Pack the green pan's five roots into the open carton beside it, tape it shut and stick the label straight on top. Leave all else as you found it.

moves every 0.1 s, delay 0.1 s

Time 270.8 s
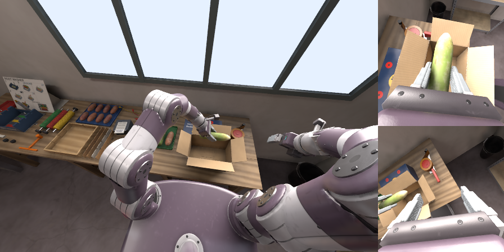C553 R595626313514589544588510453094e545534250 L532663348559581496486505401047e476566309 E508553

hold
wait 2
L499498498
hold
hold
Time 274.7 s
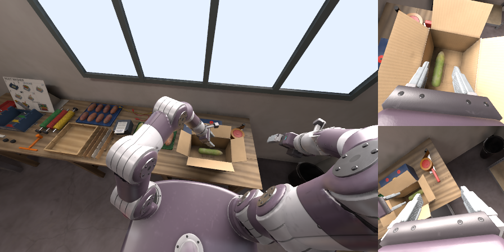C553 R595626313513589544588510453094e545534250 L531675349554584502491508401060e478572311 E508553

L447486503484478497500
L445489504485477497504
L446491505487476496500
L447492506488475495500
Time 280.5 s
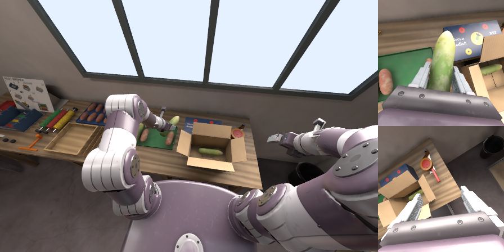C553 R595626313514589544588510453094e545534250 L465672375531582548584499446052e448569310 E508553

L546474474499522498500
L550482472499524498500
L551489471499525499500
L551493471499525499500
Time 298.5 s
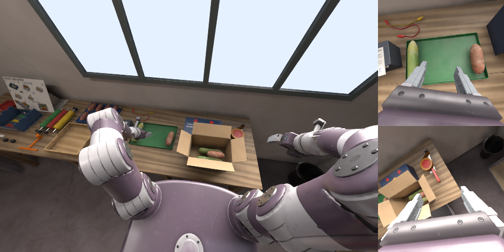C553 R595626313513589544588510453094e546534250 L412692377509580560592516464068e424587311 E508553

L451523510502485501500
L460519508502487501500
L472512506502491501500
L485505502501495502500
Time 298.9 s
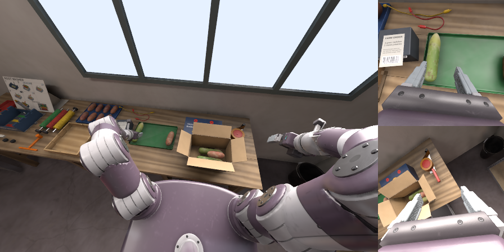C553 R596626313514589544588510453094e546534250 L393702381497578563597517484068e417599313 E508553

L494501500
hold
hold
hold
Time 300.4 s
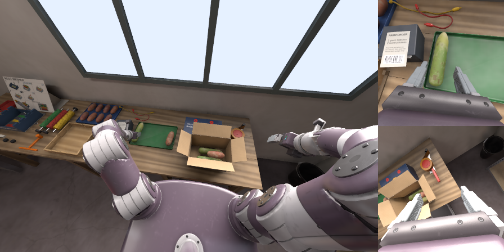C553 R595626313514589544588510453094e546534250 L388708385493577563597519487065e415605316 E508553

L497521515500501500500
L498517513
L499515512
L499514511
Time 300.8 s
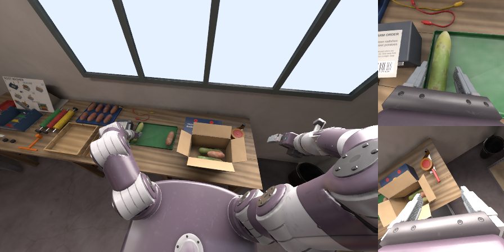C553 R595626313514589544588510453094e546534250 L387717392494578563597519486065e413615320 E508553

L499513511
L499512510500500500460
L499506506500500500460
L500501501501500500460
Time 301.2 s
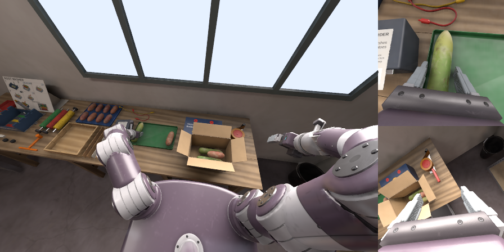C553 R595626313514589544588510453094e546534250 L386723397494578563597518486050e413623323 E508553

L501499499501500500490
L501499499500500500490
L500499499500500500490
L500499499
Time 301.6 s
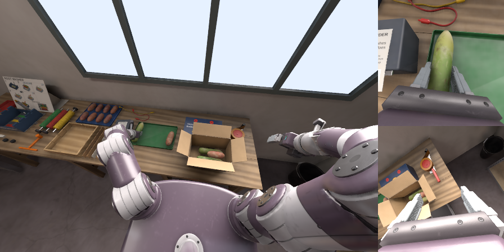C553 R595626313514589544588510453094e546534250 L386723397494578563597518486048e413624324 E508553

hold
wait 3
L500488499
L500476499
L501461500
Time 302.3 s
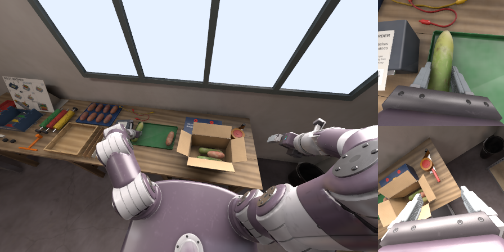C553 R596626313514589544588509453094e546534250 L386720397494578563597519486048e413622323 E508553

L505453498500501500500
L520453494500506500500
L537460489499511500500
L547467486499515500500
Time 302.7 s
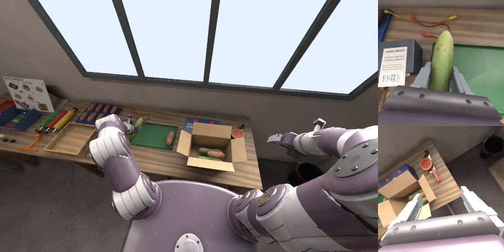C553 R596626313514589544588509453094e546534250 L392703395497578563596519481048e415605322 E508553

L551471484499516500500
L554473483499517500500
L555473482499517499500
L555474482499517499500
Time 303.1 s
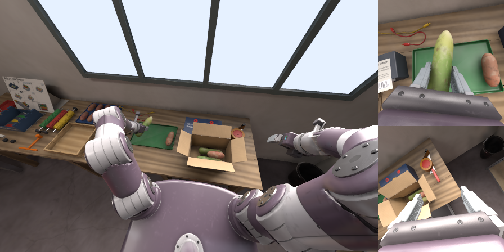C553 R595626313514589544588509453094e546534250 L412691389511579560589519459048e423590319 E508553

L554474482498517499500
L554474483498518500500
L554474482499518500500
L553475482499517499500
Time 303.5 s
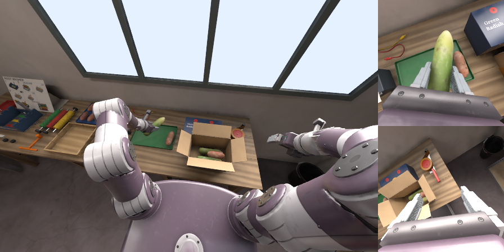C553 R595626313514589544588509453094e546534250 L435681382525581554576518438048e432578315 E508553

L554475481498517499500
L554475481498517499500
L553476481499517499500
L554476481499518499500
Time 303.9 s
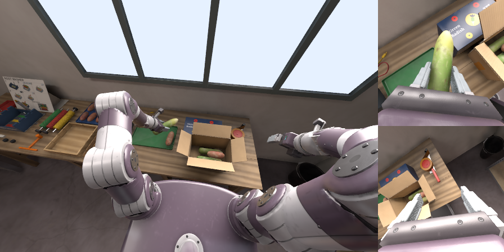C553 R595626313514589544588509453094e545534250 L457672374537582544560516421048e441568312 E508553

L554477481499518500500
L555480480498518500500
L555484480498518499500
L556489479498518499500
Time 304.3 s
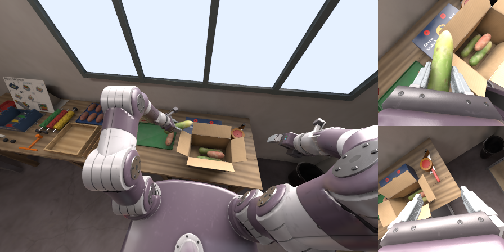C553 R595626313514589544588510453094e545534250 L480664366546583532537514408048e451560308 E508553

L556494479499518499500
L557496479499519499500
L557497478498519499500
L555497479498518499500
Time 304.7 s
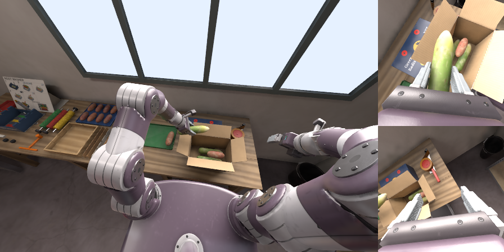C553 R595626313514589544588510453094e545534250 L504662358552584517512512401048e461559308 E508553

L553498479499518499500
L543497483499515499500
L531497487499510499500
L516497492499505499500
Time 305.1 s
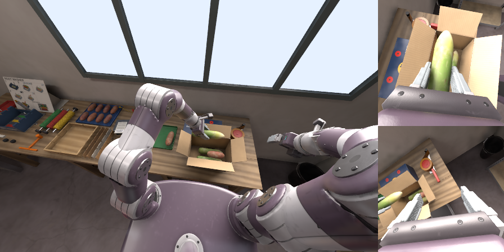C553 R595626313514589544588510453094e545534250 L523662351555584502489510401048e472561309 E508553

L505498497500502499500
L499498499
hold
hold
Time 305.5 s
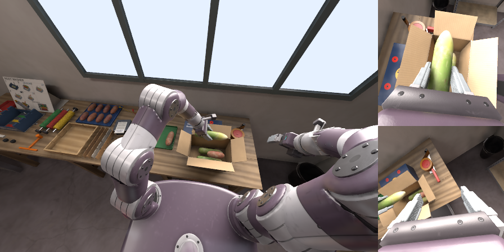C553 R595626313514589544588510453094e545534250 L526662350555583500486510401048e474561309 E508553

hold
hold
hold
L498498498
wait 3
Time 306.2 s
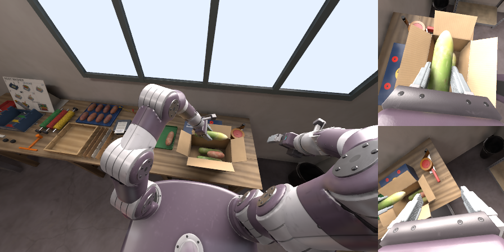C553 R595626313513589544588510453094e545534250 L526662350555583500486510401048e474561309 E508553

L497510503503500502500
L495523507505500503500
L494537509507499504500
L494547509507499504500
L495552506505499503500
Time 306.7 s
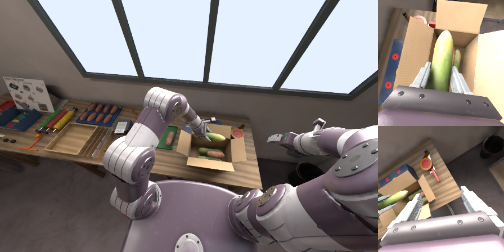C553 R595626313514589544588510453094e545534250 L525671352552585506486515402049e476567312 E508553

L496553503504499502500
L497550500
L498545498
L498534498
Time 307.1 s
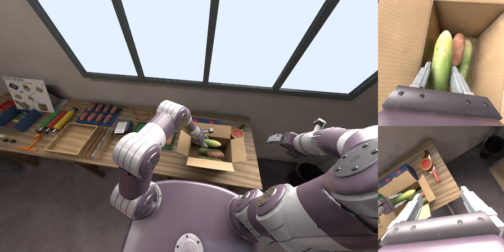C553 R595626313514589544588510453094e545534250 L524694354549587510486519403048e479584317 E508553

L498524499
L499518499
L499516498500500500511
L499510498
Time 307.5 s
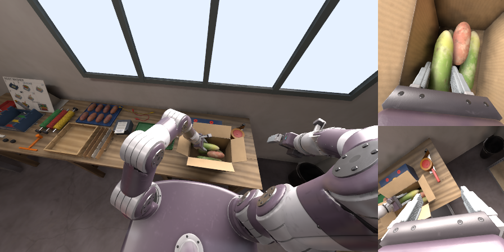C553 R595626313514589544588510453094e545534250 L524706354549587511487520403049e480595319 E508553

hold
hold
hold
hold
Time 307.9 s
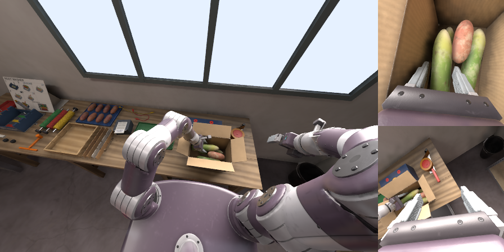C553 R595626313513589544588510453094e545534250 L524709354549587511487520403059e480598320 E508553

L499488499
L500475498
L502463496
L505457493
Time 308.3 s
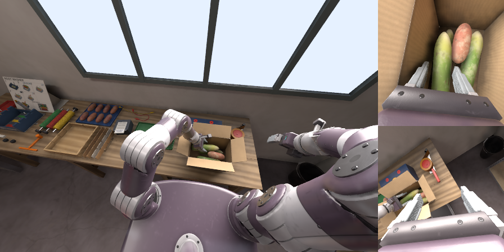C553 R595626313513589544588510453094e545534250 L524704354549587511487520403059e480593318 E508553

L505450492
L503446493499499500500
L494447497497495499500
L482453502495490498504
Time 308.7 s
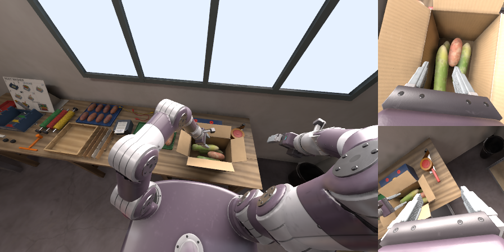C553 R595626313513589544588510453094e545534250 L526684352549587511487520403059e479576313 E508553

L467465506492483496500
L456478508490477495500
L451484510490474495500
L451485511491473494505
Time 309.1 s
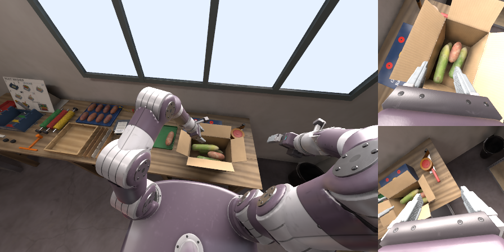C553 R595626313513589544588510453094e545534250 L514669354550585514511510401063e470563309 E508553

L451486511492472494500
L451488511493472494503
L450493511494472495500
L450499511495472495500
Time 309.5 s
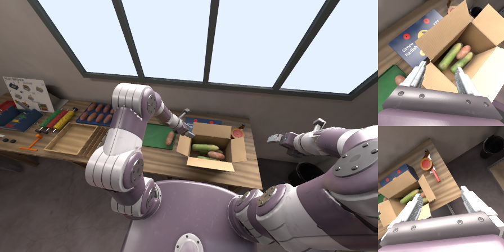C553 R595626313513589544588510453094e545534250 L493663359551583525549496413071e458558307 E508553

L449508511496472496500
L449517511497472496503
L455529510498475497500e481520512
Re500500501 L461539508498479498500e483529516
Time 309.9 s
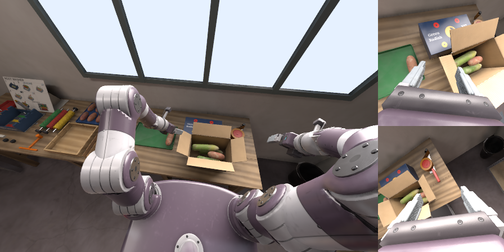C553 R595626313513589544588510453094e545534250 L472666364544581539578486439074e449559307 E508553

L467546507499483499500
L471549506500484499500
L472549505500485499500
L473547504500486499500
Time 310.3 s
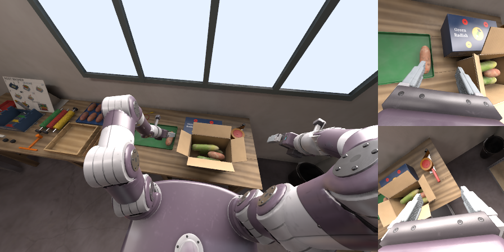C553 R595626313513589544588510453094e545534250 L458685367536581547591482462074e442574314 E508553

L477539503500489500500
L483528501501492500500
L491514500501495500500
hold
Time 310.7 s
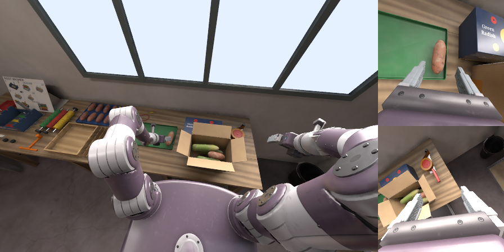C553 R595626313514589544588510453094e546534250 L449701369529580552595480477074e437589317 E508553

L500499500500499501500
L500499499
hold
L500501500500500500497
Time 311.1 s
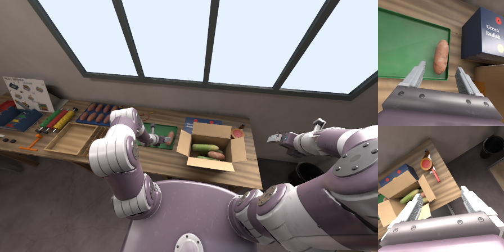C553 R595626313514589544588510453094e545534250 L449702369528580553596481479074e437590318 E508553

L502507504
L505514509500500500496
L508521513
L509524515
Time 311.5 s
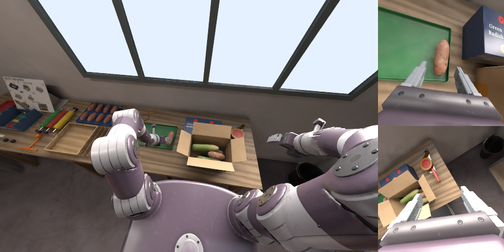C553 R595626313514589544588510453094e546534250 L450706371528580553596481479070e438594320 E508553

L508522513
L506518511
L506516510
L506516510
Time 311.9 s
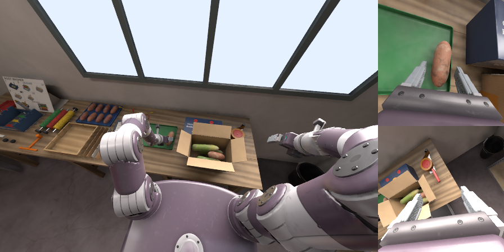C553 R595626313514589544588510453094e545534250 L453715377528580552596481479069e440604323 E508553

L505514509
L504512507500500500460
L503507504500500500460
L501501501501500500460
